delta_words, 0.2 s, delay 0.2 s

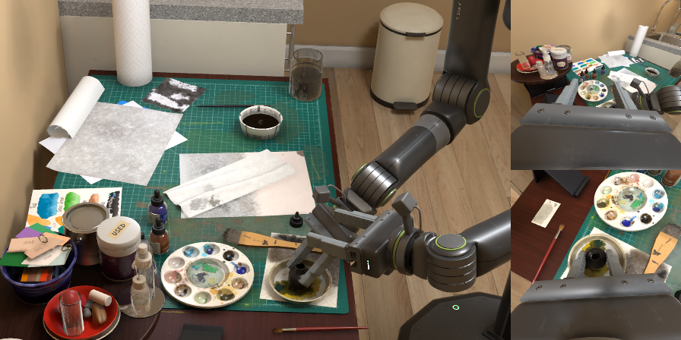R 123 1081 1141, -60 74 -32, -46 1 89, 38. L 146 860 1005, -77 23 60, 61 1 79, 65. Camera 1118, 2 60 80, 100 -4 0

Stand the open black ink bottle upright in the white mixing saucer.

R right 0 tipaway 0 open 29 L right 0 tipaway 0
